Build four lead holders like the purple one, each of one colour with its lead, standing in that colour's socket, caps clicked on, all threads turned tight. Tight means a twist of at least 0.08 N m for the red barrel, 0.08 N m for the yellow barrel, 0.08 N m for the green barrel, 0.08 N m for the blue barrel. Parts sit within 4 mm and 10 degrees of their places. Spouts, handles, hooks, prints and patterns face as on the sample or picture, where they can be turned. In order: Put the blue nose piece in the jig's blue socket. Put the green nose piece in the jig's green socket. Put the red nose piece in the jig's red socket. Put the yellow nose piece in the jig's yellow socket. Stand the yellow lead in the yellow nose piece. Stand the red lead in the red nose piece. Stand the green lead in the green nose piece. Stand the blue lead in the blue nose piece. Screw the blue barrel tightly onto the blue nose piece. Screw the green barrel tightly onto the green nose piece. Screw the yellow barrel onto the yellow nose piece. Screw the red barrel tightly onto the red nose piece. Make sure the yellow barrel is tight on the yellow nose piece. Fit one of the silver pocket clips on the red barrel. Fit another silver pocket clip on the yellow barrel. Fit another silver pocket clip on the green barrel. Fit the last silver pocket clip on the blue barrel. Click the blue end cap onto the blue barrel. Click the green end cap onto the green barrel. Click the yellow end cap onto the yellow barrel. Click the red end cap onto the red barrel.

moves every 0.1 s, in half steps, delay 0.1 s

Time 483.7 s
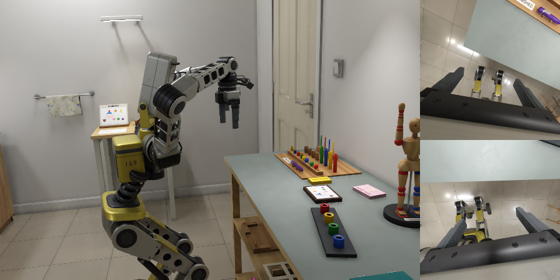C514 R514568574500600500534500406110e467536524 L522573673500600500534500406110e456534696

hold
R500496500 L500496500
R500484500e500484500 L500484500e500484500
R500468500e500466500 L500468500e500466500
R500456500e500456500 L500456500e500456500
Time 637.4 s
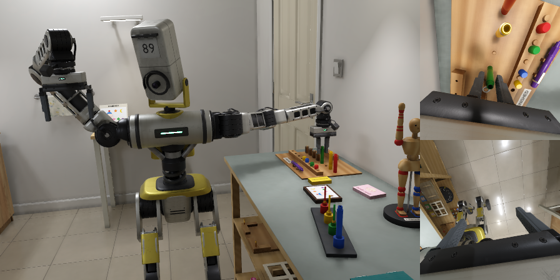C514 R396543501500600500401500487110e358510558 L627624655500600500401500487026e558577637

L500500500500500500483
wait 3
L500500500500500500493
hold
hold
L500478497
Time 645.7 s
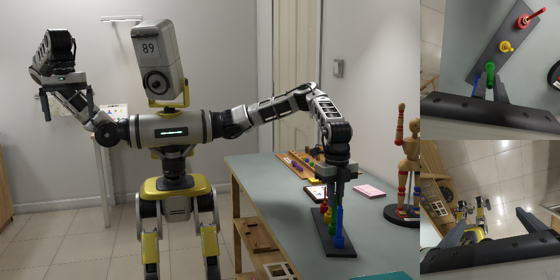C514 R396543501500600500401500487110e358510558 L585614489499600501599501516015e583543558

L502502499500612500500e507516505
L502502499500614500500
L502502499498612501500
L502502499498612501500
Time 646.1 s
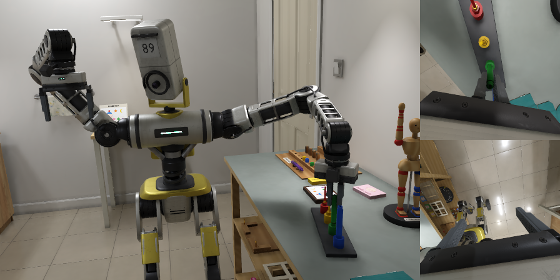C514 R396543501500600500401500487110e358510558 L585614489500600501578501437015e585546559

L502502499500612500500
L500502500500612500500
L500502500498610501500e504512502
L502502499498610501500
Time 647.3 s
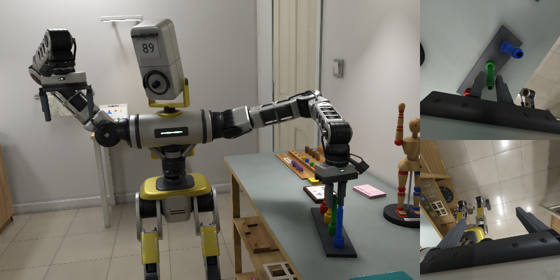C514 R396543501500600500401500487110e358510558 L585614489500600501404500474026e586550560

L500500500500494500500
L500500500500474500500
L500500500499448498500
L500498500499420498500
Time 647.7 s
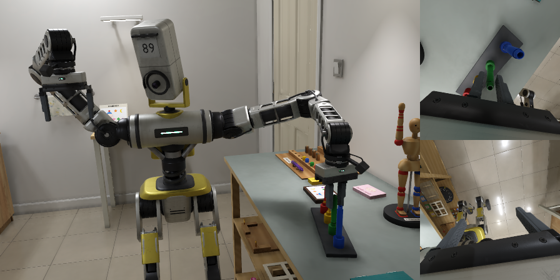C514 R396543501500600500401500487110e358510558 L585614489500600501406500467026e586549560

L500498500500400500500
L500500500500390500500e499498498
L500500500500388500500
L500500500500388500500
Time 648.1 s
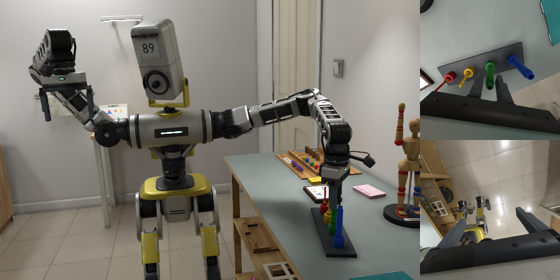C514 R396543501500600500401500487110e358510558 L585614489500600501449500414026e585548560

L499500498500388500500
L500500500500388500500e499496498
L500500500502390499500
L500500500502390499500
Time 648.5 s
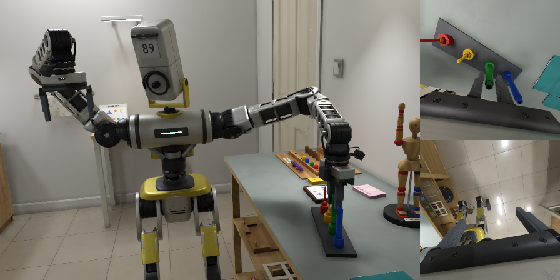C514 R396543501500600500401500487110e358510558 L585614489499600501530501404026e585547559

L500500500499388498500
L500500500499388498500e500496503
L500500500500388500500
L500502500500388500500
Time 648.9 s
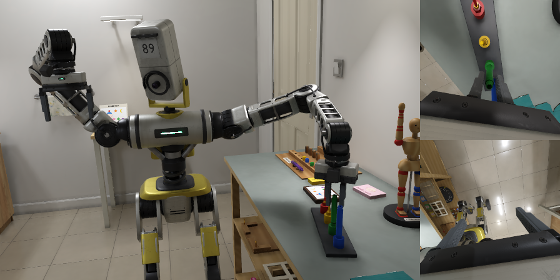C514 R396543501500600500401500487110e358510558 L585614489500600500590500457026e584545559

L500500500502388499500
L500500500502390499500e496492498
L500500500499390498500
L500500500499388498500
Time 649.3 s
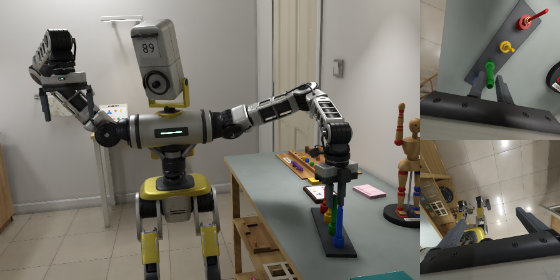C514 R396543501500600500401500487110e358510558 L585614489500600501592500538026e583543558

L500498500500388500500
L500500500500388500500
L500500500502388499500e493488495
L500500500500390500500
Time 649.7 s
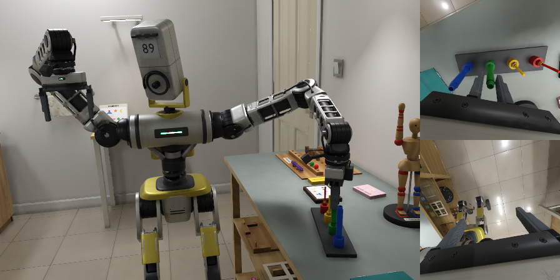C514 R396543501500600500401500487110e358510558 L585614489500600500533500594026e582540558

L500500500500392500500
L500500500500408500500
L500500500502432499500
L500500500500464500500
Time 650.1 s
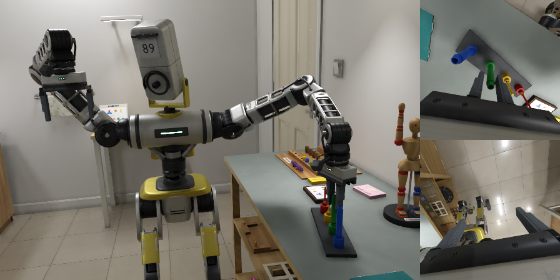C514 R396543501500600500401500487110e358510558 L585614489500600500458500591026e580536557

L500500500500488500500
L500500500
hold
L500500500500500500483
